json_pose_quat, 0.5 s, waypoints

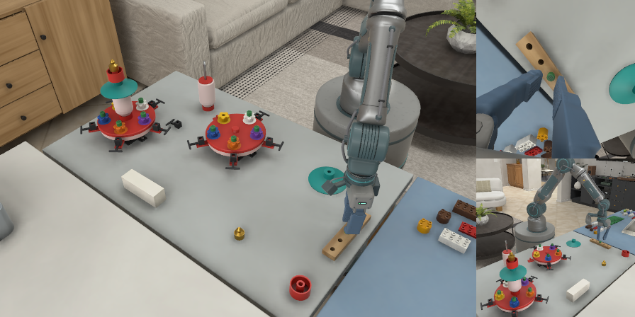R 520 212 803, 0 -1 -100, -80 -60 0, 25. Base. Camera 1216 465 1640, -56 -49 -67, -64 77 -3
{"arm": {"position": [0.520, 0.212, 0.803], "rotation": [0.003, 0.894, -0.448, 0.002], "gripper": 0.025}, "base": [0.000, 0.000, 0.000]}

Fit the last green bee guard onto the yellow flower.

{"arm": {"position": [0.522, 0.211, 0.778], "rotation": [0.001, 0.893, -0.449, 0.002]}}
